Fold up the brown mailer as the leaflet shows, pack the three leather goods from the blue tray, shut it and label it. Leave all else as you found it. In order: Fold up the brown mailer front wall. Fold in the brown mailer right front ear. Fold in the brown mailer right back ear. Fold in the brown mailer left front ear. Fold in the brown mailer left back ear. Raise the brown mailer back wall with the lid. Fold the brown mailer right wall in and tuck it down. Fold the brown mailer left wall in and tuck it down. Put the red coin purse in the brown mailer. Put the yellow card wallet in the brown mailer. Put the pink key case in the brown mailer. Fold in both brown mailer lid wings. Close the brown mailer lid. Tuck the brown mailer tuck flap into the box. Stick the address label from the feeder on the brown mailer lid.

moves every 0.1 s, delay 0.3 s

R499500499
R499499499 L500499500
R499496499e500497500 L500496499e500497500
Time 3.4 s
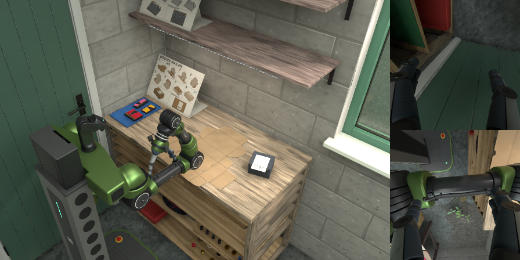C538 R457794560500600500568500574126t500425646i512574647m488574647e491817596 L341945675497588548432533435126t500575645i512426647m488426647e340899575

R500492499e500493500 L499492499e500493500
R500488499e500489500 L499488499e500488500
R499485499e500486500 L499485500e500484500
R499481499e500482500 L500481500e500480500
R499477499e500478500 L500477500e500477500
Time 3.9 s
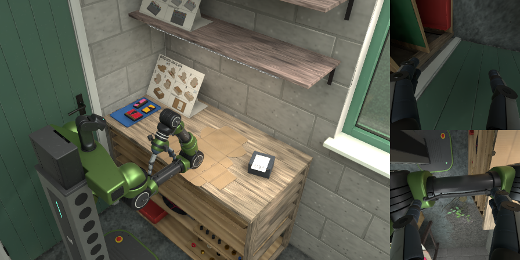C538 R457792560500600500568500574126t500425646i512574647m488574647e491816596 L341943674497588548432533435126t500575645i512426647m488426647e340898575

R499473499e500475500 L500473499e500475500
R499470499e500471500 L500470499e500474501
R499468499e500469500 L500468499e500474501
R500469499e500470500 L500469500e500474501
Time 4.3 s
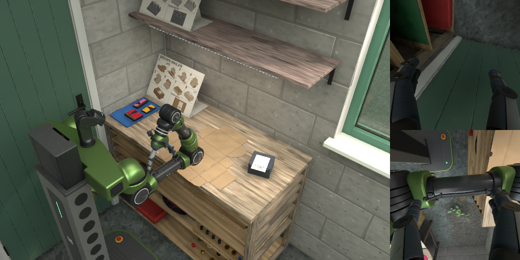C538 R457785560500600500568500574126t500425646i512574647m488574647e491810596 L341937675497588548432533435126t500575645i512426647m488426647e340892575

R500472499e500473500 L499472500e500474501
R500473499e500474500 L499473500e500474501
R499473499e500474500 L499473500e500474500
R499473499e500474500 L500473500e500474500
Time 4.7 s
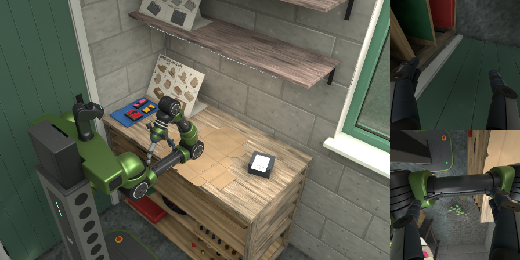C538 R457775560500600500568500574126t500425646i512574647m488574647e491799596 L341926674497588548432533435126t500575645i512426647m488426647e340883575

R499475499e499476500 L500474499e500474500
R499474500e500475500 L500474499e500474500
R499475500e500476500 L500475499e500474500
R499473499e500474500 L500473500e500474501
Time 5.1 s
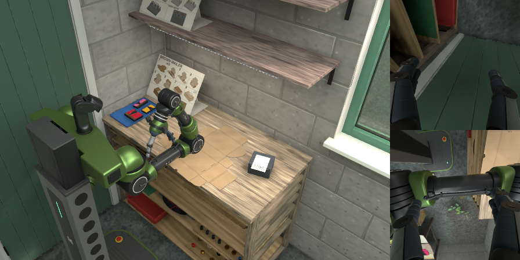C538 R457765560500600500568500574126t500425646i512574647m488574647e491790596 L341917675497588548432533435126t500575645i512426647m488426647e340874575

R499474499e500475500 L499474500e500474500
R499474499e500475500 L499474500e500474500
R499473499e500474500 L499473499e500474500
R499474499e500475500 L500474499e500474500
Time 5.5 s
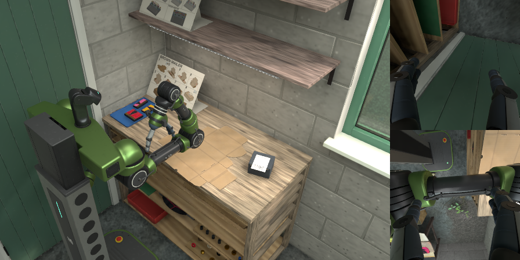C538 R457756560500600500568500574126t500425646i512574647m488574647e491781596 L341908675497588548432533435126t500575645i512426647m488426647e340865575

R499474499e500475500 L500474499e500474500
R499475499e500476500 L500475500e500474500
R500473499e500474500 L499473500e500474501
R500473499e500474500 L499473500e500474501
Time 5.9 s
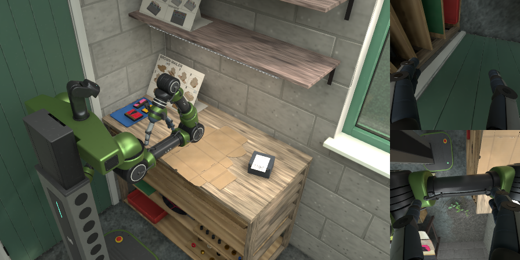C538 R457747560500600500568500574126t500425646i512574647m488574647e491772597 L341899674497588548432533435126t500575645i512426647m488426647e340856575

R499474499e500475500 L499473499e500474500
R499473499e500474500 L500473499e500474500
R499474499e500475500 L500473499e500474500
R499474499e500475500 L500474500e500474500
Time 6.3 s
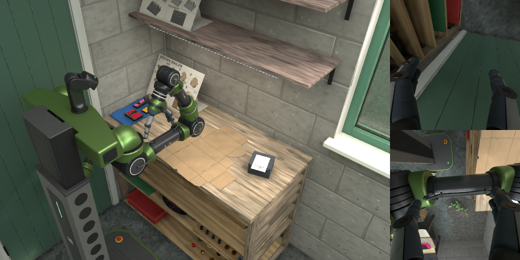C538 R457738560500600500568500574126t500425646i512574647m488574647e491763596 L341890675497588548432533435126t500575645i512426647m488426647e340847575

R499474499e500475500 L499474500e500474501
R499473499e500474500 L499473500e500474501
R499472499e500473500 L499472499e500474500
R499474499e500475500 L500474499e500474500
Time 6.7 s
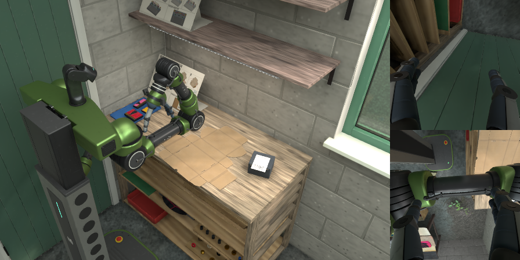C538 R457730560500600500568500574126t500425646i512574647m488574647e491754596 L341882674497588548432533435126t500575645i512426647m488426647e340838575

R499475499e500476500 L500475499e500474500
R499474499e500475500 L500474499e500474500
R499474499e500475500 L499474499e500474500
R499473499e500474500 L499473499e500474501
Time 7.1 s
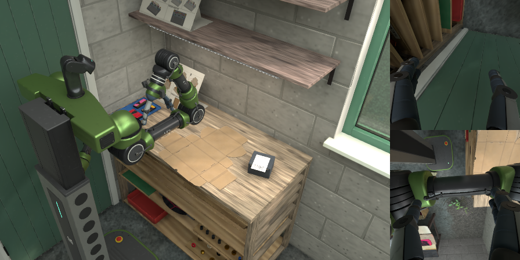C538 R457720560500600500568500574126t500425646i512574647m488574647e491745597 L341871675497588548432533435126t500575645i512426647m488426647e340829575

R499474498e500475500 L499474500e500474501
R499473498e500474500 L500473500e500474501
R499473499e500474500 L500473500e500474501
R499473499e500474500 L500473499e500474500
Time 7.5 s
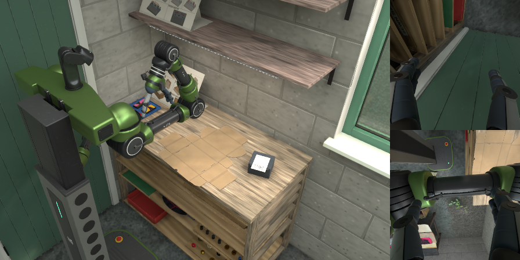C538 R457711560500600500568500574126t500425646i512574647m488574647e491736597 L341863674497588548432533435126t500575645i512426647m488426647e340820575

R499474499e500475500 L499474499e500474500
R499476499e500477499 L499476499e500474500
R499479499e500481499 L499479499e500474500
R500483499e500485499 L500483499e500478500
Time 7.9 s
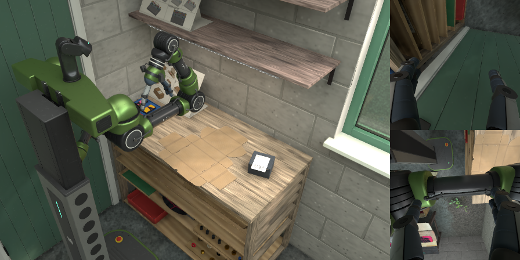C538 R457702560500600500568500574126t500425646i512574647m488574647e491727597 L341853675497588548432533435126t500575645i512426647m488426647e340810575

R500488499 L500488499e500484500
R499492499 L500492499e500491500
R499495499
L499497500
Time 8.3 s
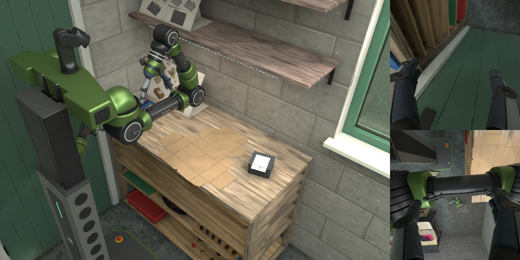C538 R457695560500600500568500574126t500425646i512574647m488574647e491719596 L341846675497588548432533435126t500575645i512426647m488426647e340802575

hold
hold
hold
hold
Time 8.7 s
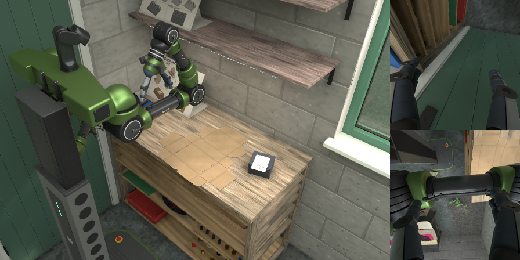C538 R457694560500600500568500574126t500425646i512574647m488574647e491717596 L341845675497588548432533435126t500575645i512426647m488426647e340799575

R499494499e500495500 L499494499e500494500
R499485499e500486500 L499485499e500486500
R499476499e500476500 L499476499e500478501
R499470498e500471500 L500470499e500475501
R499469498e500470500 L500469499e500474501
R499473498e500474500 L500473499e500474501
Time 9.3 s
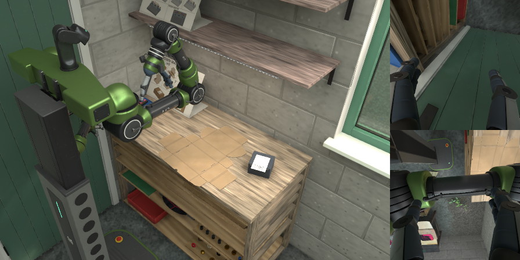C538 R457692560500600500568500574126t500425646i512574647m488574647e491715596 L341843675497588548432533435126t500575645i512426647m488426647e340798575

R499482499e500483500 L499481499e500477500
R499491499
hold
hold
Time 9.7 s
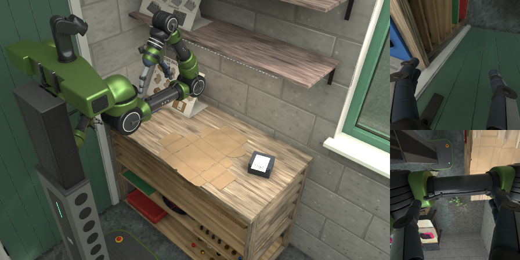C538 R457682560500600500568500574126t500425646i512574647m488574647e491705596 L341833674497588548432533435126t500575645i512426647m488426647e340789575

L500499500
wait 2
R508497499491496502500
R518496500482492504500
R527496504476489505500
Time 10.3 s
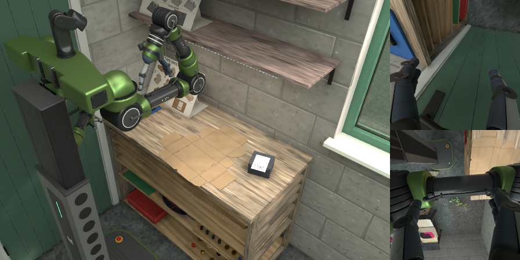C538 R457680560500600500568500574126t500425646i512574647m488574647e491703596 L341831675497588548432533435126t500575645i512426647m488426647e340785575

R530496507474488505500
R532498510474487504500
R533499512475486504500
R534502515476484504500
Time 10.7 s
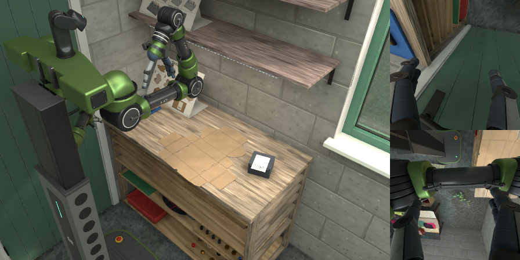C538 R462679560496599484562515577126t500425646i512574647m488574647e488710598 L341831674497588548432533435126t500575645i512426647m488426647e340785575

R535505518476483504500
R536509522476483504500
R537513526477482503500
R537517528478482504500
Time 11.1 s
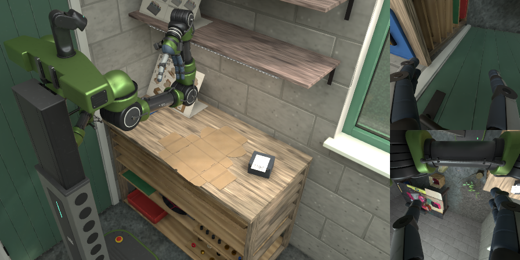C538 R474678563496589454547542577126t500425646i512574647m488574647e482722600 L341831675497588548432533435126t500575645i512426647m488426647e340785575

R537521530479481504500
R536526531479480504500
R535530533479480504500
R533535533480479505500
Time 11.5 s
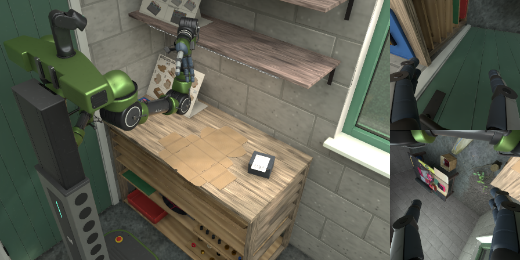C538 R487682572504572431529566570126t500425646i512574647m488574647e474735599 L341831675497588548432533435126t500575645i512426647m488426647e340785575

R532539533480479505500
R532545532481478505500
R531548530481478505500 L501499501501500499500
R530551527482478504500 L510495515506498497500
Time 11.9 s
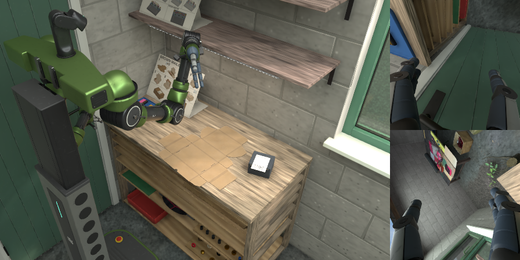C538 R500691583518553417509583555126t500425646i512574647m488574647e466747596 L341831675497588548432533435126t500575645i512426647m488426647e340785575

R529552523482477504500 L521490531512496494500
R528552518482476503500 L531487542515494492500
R528551514483476502500 L536485544516493490500
R528547510483476501500 L539484542515493488500
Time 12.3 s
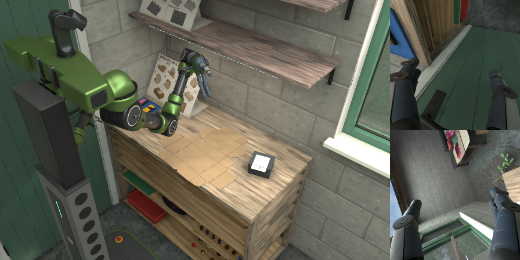C538 R511707594537534414492594534126t500425646i512574647m488574647e458760589 L342831676498587549433535435126t500575645i512426647m488426647e340785575

R527544506484476501500 L541484540515493487500
R527540502484476501500 L543484537514493486500
R526537499484476500500 L546484535513492485500
R524534499483476500500 L548484533511492484500
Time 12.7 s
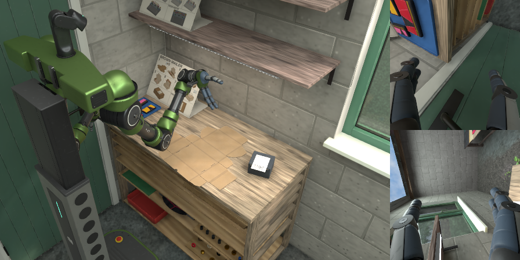C538 R522725600560518422483598509126t500425646i512574647m488574647e451772577 L354826691502577564442553438126t500575645i512426647m488426647e340788584

R522534499482476501500 L550485530509491483500
R520536500482476502500 L552486527508491482500
R518538501482476504500 L553487524507491482500
R515541503482477505500 L555488520505491481500
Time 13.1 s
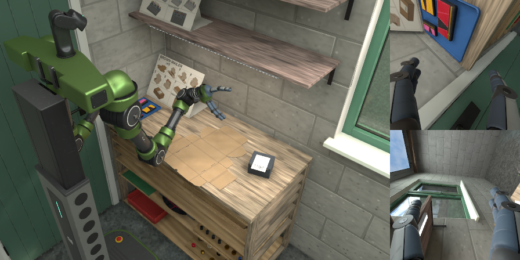C538 R532738601579504439483597485126t500425646i512574647m488574647e445782561 L370820704507565576459571443126t500575645i512426647m488426647e341789594

R512542505482478507500 L556490517503491481500
R510544507482478508500 L558492513501491481500
R509545510482478509500 L559494510499491481500
R508545513482478510500 L560495506497490481500
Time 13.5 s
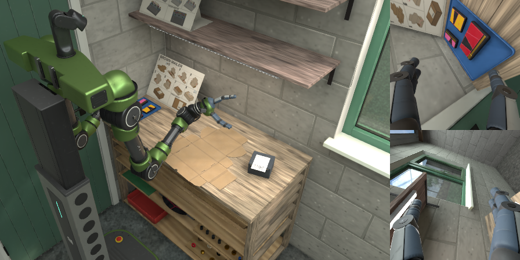C538 R539751602593497464487591460126t500425646i512574647m488574647e438787545 L388816714511556582482582446126t500575645i512426647m488426647e345790603

R507544516482478511500 L559497502495490482500
R507541520483479511500 L559499497493490482500
R507537523483479512500 L559501493492491483500
R509533527483479512500 L559503489490491484500
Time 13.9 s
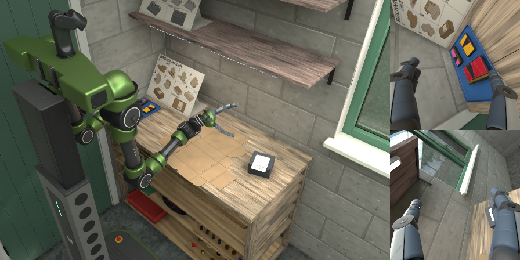C538 R543766607599502489492578438126t500425646i512574647m488574647e432789535 L409814718513554583507583445126t500575645i512426647m488426647e352789612

R510527530483478512500 L559505486489491485500
R511522531483478512500 L557506482487490486500
R511518530482479513500 L556507478486490487500
R510516526481481513500 L554508474485490488500
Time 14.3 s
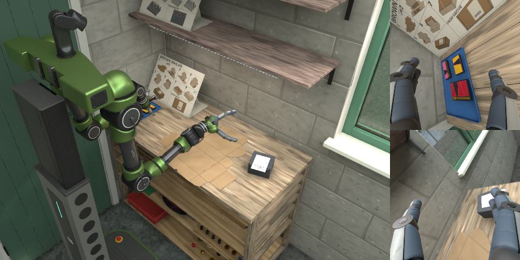C538 R546780615598516512499563422126t500425646i512574647m488574647e431789533 L430814716515559580530574440126t500575645i512426647m488426647e360787619

R507514521480482513500 L552509471485491490500
R501514515479483513500 L550509468484491491500
R493515508479484513500 L548509465483491492500
R481521500478485513500 L546510462482491493500
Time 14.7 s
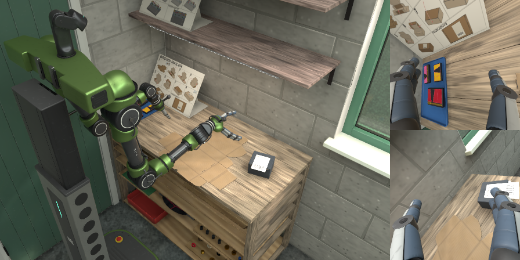C538 R550788626589534530512546412126t500425646i512574647m488574647e437789538 L450817709515568571549558434126t500575645i512426647m488426647e369784624

R469526492478485513500 L543510460482491494500
R456531485479486513500 L541510458482491496500
R448534480480487512500 L539510456482491497500
R442535477482488511500 L536510453482491498500
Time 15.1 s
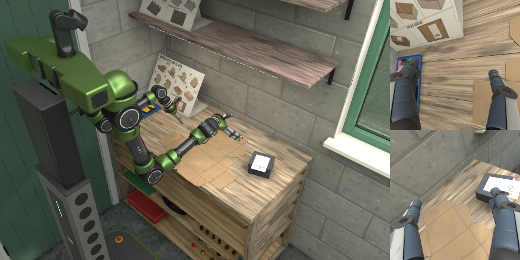C538 R548794630576555535524526407126t500425646i512574647m488574647e444787542 L467821697514580558561539431126t500575645i512426647m488426647e378780626

R440534474484489509500 L534509451481491499500
R439532472486490508500 L531509450481491500500
R438529470487490508500 L529508449481491501500
R438526469488490508500 L526508447482491502500
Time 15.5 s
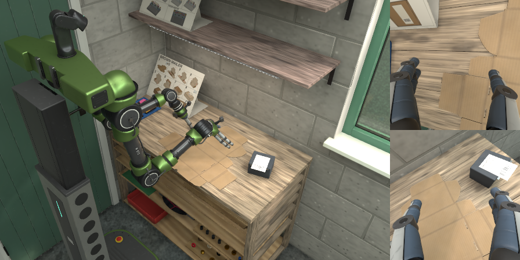C538 R532806624561573530536508407126t500425646i512574647m488574647e439788538 L481825682512590541570522432126t500575645i512426647m488426647e387776627

R438524467488490507500 L524507445482491503500
R438522465488490507500 L522506444482491504500
R439519463489491507500 L518505447482492505500
R440516460489491507500 L512503462487494504500
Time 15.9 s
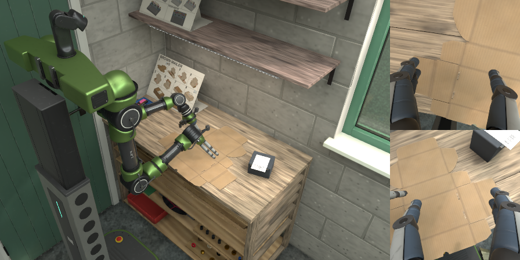C538 R510817614550583524547497412126t500425646i512574647m488574647e428790529 L492829664507597521577508437126t500575645i512426647m488426647e396771626

R443512461490491506500
R460507472492493504500 L500499494498499500500
R478503486
hold
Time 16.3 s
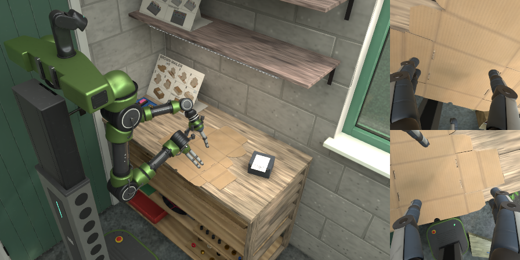C538 R489825602541589518557490419126t500425646i512574647m488574647e416788517 L498831645500600502583501444126t500575645i512426647m488426647e403767624

L499500501
hold
L500502499
L501514496
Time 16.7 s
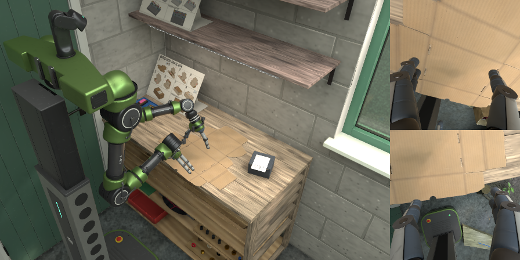C538 R479827595537592514563487423126t500425646i512574647m488574647e411787511 L498831644499600500583500445126t500575645i512426647m488426647e403766624

L503529492
L504536491
R499500500 L504535492
R495504499500501499500 L502528495
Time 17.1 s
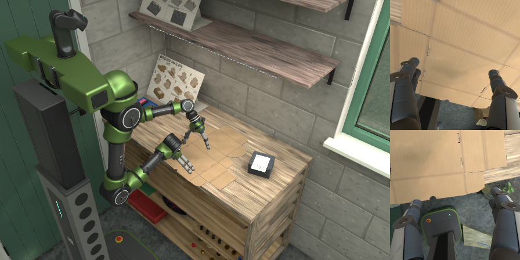C538 R479827595537592514563487423126t500425646i512574647m488574647e411787511 L499833643499600500583500445126t500575645i512426647m488426647e404766624

R489508498 L499523498
R485511496500501498500 L492513503
R484512496 L485506508
R484512496500501497500 L480503511500499500500
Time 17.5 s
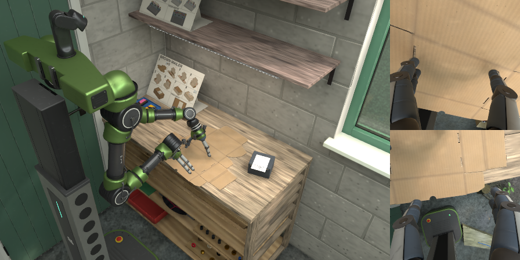C538 R479827595537592514562487423126t500425646i512574647m488574647e411787511 L501845641499600500583501445126t500575645i512426647m488426647e408762624

R484512498 L478503513
R484512498500500497500 L477504513t500498501
R484512498500500498500 L477503514t500497501
R484512497500501497500 L476503513i500498499m500498499
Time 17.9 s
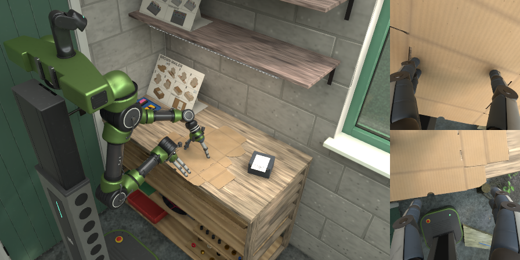C538 R474831593539591514561485422126t500425646i512574647m488574647e408785506 L498847643500600500584500445126t500577645i512427647m488427647e406763625

R484512497 L476503513
R484512497500501498500 L476503513500499500500
R485512497500500498500 L477503513t500496501
R489508498 L477503513t500496502i500497499m500497499
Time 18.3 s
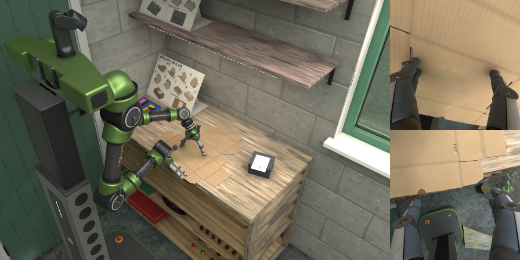C538 R469836592542590513560483422126t500425646i512574647m488574647e408783500 L492847647499600500584501445126t500577645i512427647m488427647e400769625

R494504499500500499500 L477503514
R497500500 L477503513
L477503513499499500500i500498500
L483503509t500495503m500498500
